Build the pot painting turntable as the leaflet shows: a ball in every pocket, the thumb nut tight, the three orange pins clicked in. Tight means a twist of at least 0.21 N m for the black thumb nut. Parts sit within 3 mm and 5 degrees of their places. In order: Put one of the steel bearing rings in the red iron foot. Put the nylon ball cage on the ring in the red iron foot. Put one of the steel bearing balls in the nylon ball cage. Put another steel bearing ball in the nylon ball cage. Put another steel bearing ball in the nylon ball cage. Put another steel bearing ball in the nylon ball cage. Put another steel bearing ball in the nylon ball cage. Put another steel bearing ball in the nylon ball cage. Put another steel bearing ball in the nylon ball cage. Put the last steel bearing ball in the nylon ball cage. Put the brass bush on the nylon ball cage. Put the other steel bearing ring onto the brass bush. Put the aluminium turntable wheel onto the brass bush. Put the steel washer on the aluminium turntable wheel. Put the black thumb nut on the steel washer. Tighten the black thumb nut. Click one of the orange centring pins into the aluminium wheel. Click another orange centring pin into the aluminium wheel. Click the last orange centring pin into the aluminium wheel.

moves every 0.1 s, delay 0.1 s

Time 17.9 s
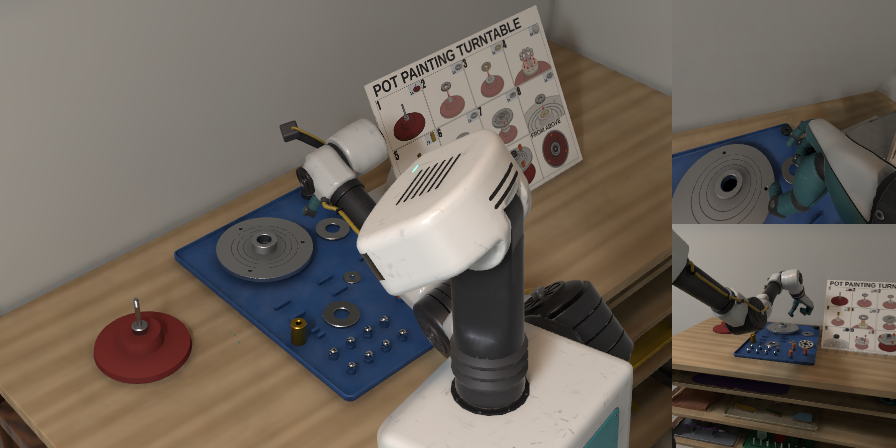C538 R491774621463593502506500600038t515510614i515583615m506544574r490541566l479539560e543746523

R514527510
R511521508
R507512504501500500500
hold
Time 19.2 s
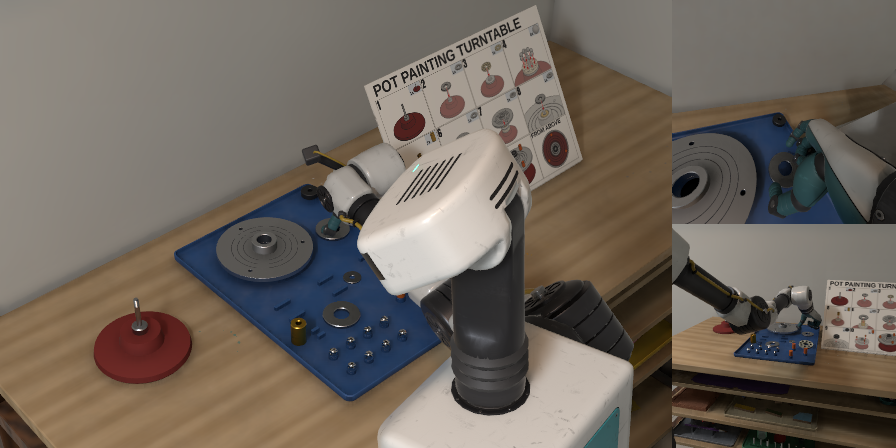C538 R496786625463593502505500600038t515510614i515583615m506544574r490541566l479539560e544746524

R504511502
R505513502
R504511501
R502508500
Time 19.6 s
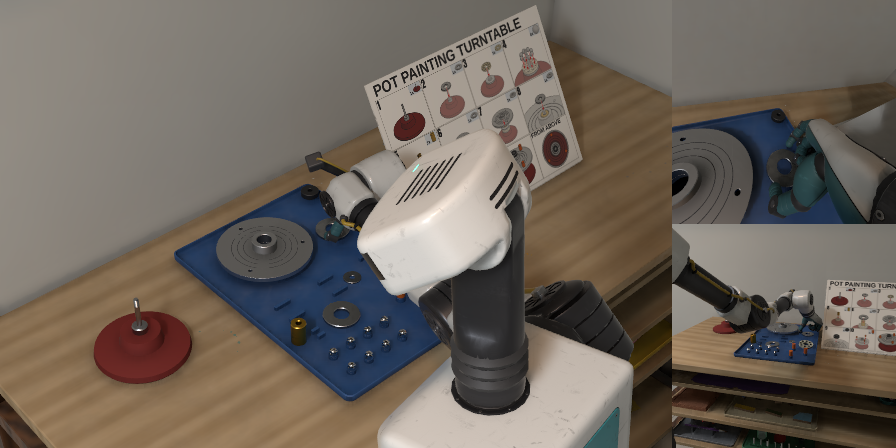C538 R498791626463593502505500600038t515510614i515583615m506544574r490541566l479539560e543745524

R501507499
hold
R501502498
hold
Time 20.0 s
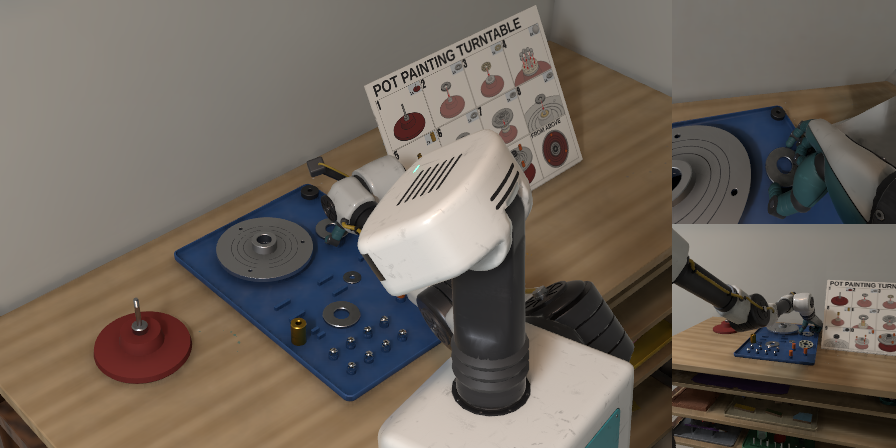C538 R498792627463593502505500600038t516510614i515583615m506544574r490541566l479539560e542744525

Rt499501501
Ri499500500
Rt499506493i500496492
Rt500506493
Ri501496494
Rt499503502i500496502l500500499
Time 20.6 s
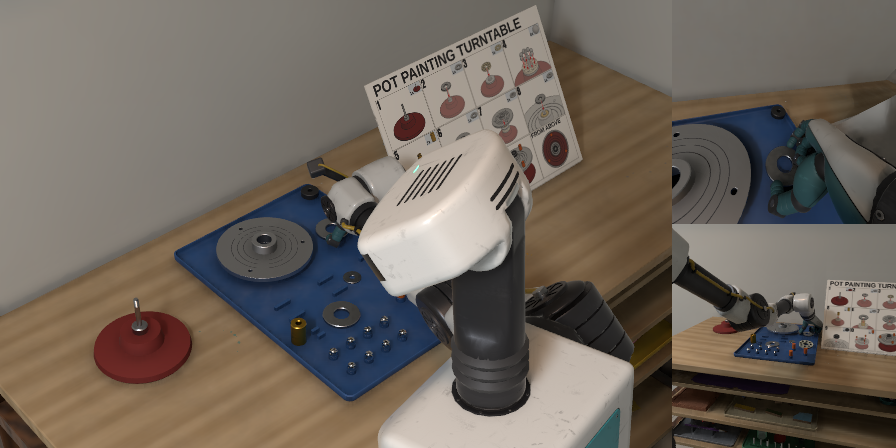C538 R498793627463593502505500600033t516514608i515581608m506544574r490541566l479539560e542745524

Ri500494503m500500498r500500498l500501498
Rt500506499i501491498m500500497r500500497l500500498
Rt501507497l500500498
Rt501508496i502491495m500500498r500500498l500500498
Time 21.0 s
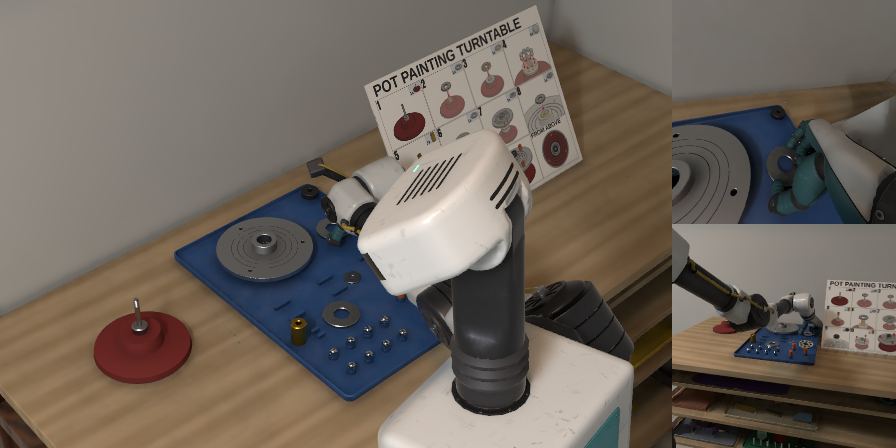C538 R498793627463593502505500600033t516514610i515579610m506544572r490541564l479539558e542745524

Rt500510497m500500498r500500498
Ri502490497
Rt500511498m500500498l500501499
Ri501488496r500501499
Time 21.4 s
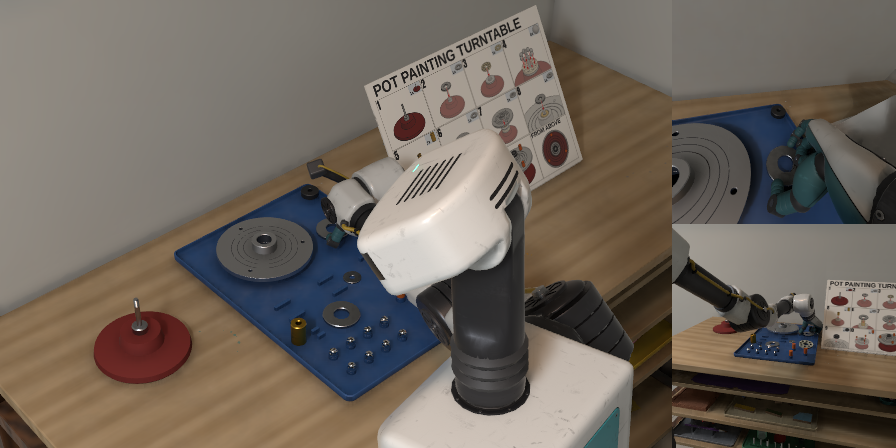C538 R498793627463593502505500600033t516514609i516580609m506544569r490540562l479540556e542745524

hold
Rt500513497i501487496m500500499l500500499
R500497498
Rt500514496i502486495r499500499
hold
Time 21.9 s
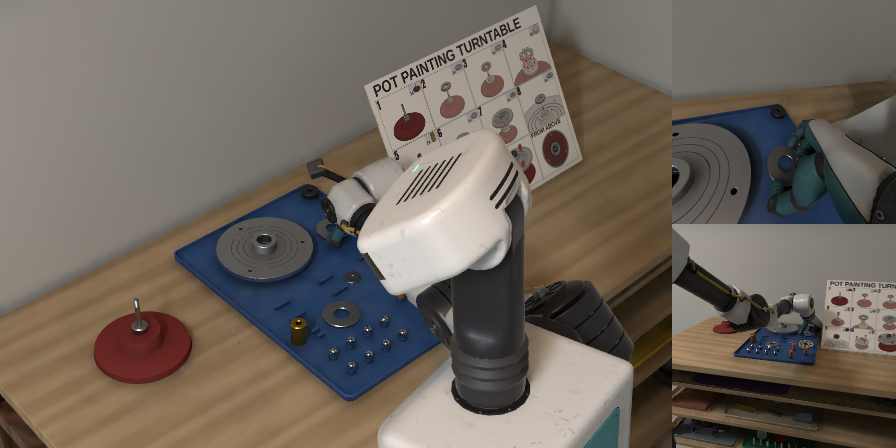C538 R498793627463593502505500600033t516514609i515580609m506544568r490541561l478540555e542745524

R501496498t500516496i502484495m500500499r500500499l501500499
hold
Rt500516496i503483494r500501499
hold
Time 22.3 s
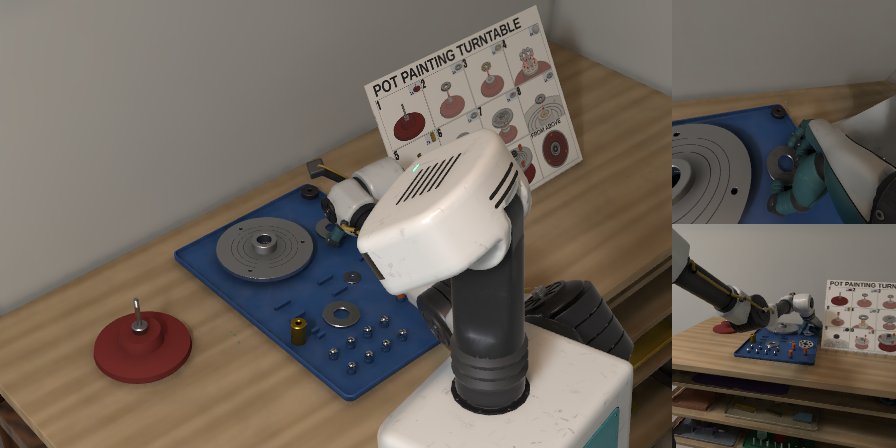C538 R498793627463593502505500600032t517515609i515580609m506544567r490541560l479540554e543745524

Rt500518495i503481493m500501499r500501499l500501499
hold
Rt500519494i503480493r500500499
hold
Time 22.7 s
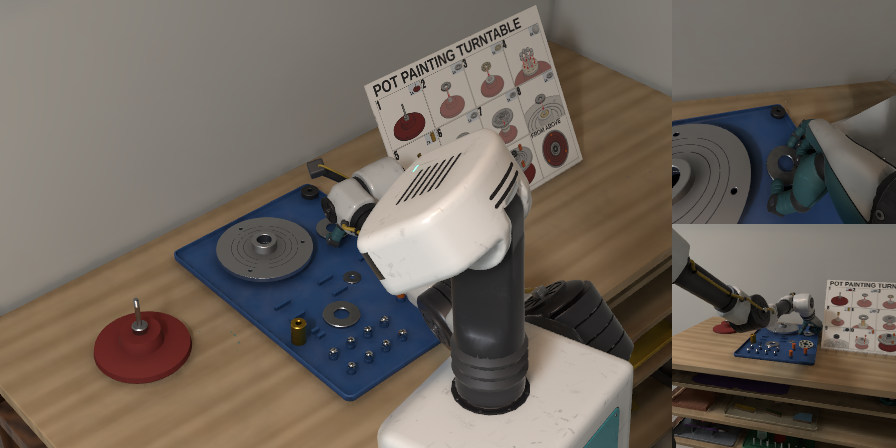C538 R498793627463593502505500600033t517515609i516580609m506545566r490542559l479541553e543745524

Rt501521493i504479492m500500499r500500499
hold
hold
Rt500522493i503477491m500500499r500500499l500500499
R501496498
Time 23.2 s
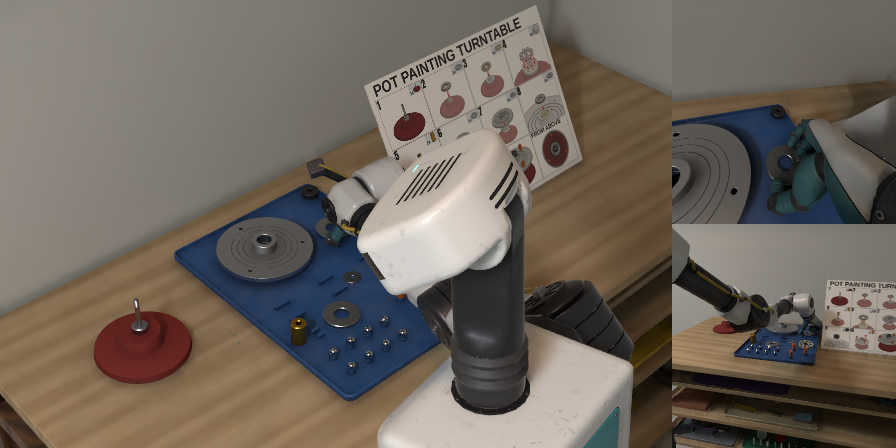C538 R498793627463593502505500600032t517515609i517580609m506545565r490542558l479541553e543745524

Rt500523492i503476490m500500499
Rt501524491i504475490m500500499r499501499
R500497498
Rt500526490i504474489m500500499l500501499
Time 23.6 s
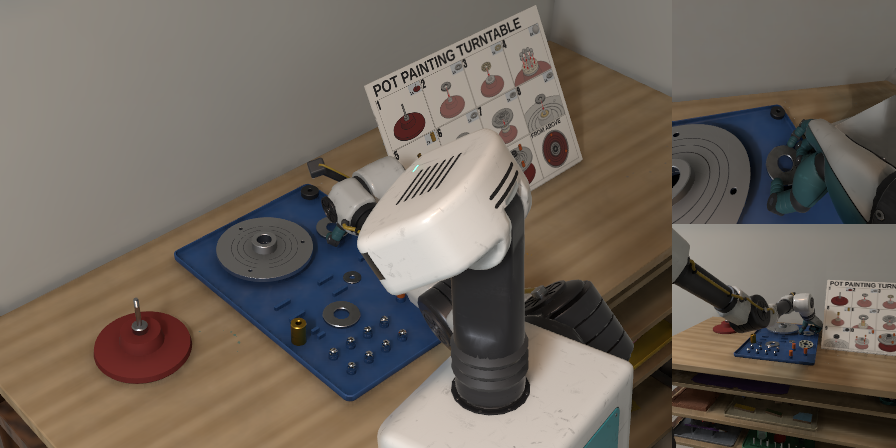C538 R498793627463593502505500600032t517515610i516580609m506545564r490543557l478541552e543745524

hold
R500496498
R500495498
R499489496
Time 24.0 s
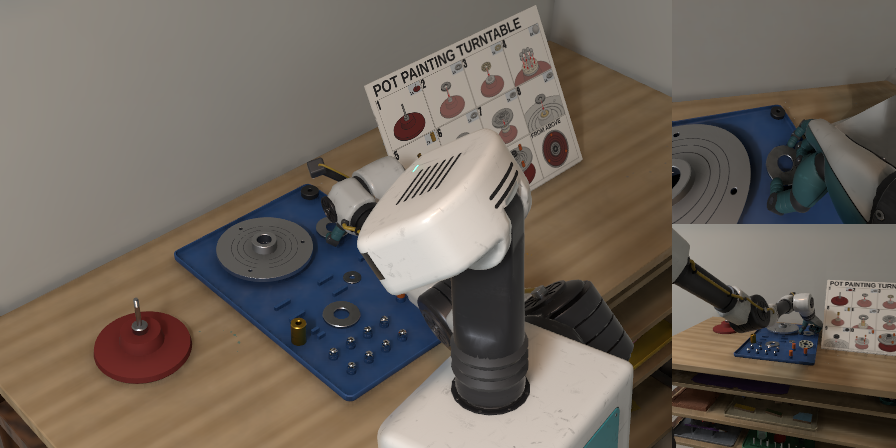C538 R498792626463593502505500600032t517515610i515580609m506545563r490543557l478542551e543745524

R496479494
R490468490500499500500
R483460484500497500500
R477457478500496500500
